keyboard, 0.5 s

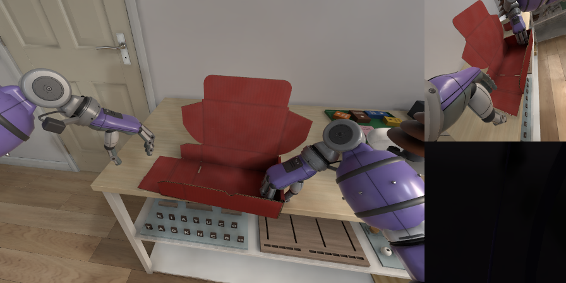R 171 420 298, -2 100 -2, -100 -2 -3, 4, tips 16 38 123, 21 59 125, 5 55 123, -12 51 120. L -206 319 369, 0 100 0, -86 0 -51, 62, tips 15 -8 125, 21 -85 125, 4 -85 125, -12 -86 121. Base. Camera 1197, 0 60 80, 100 0 0

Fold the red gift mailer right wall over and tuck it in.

R> r16 z5 thumb -1 -23 8 index 1 19 7 middle 0 8 3 ring 0 4 0 L> z34 thumb 0 19 -2 index 0 -19 -1 middle 0 -20 0 ring 0 -18 0
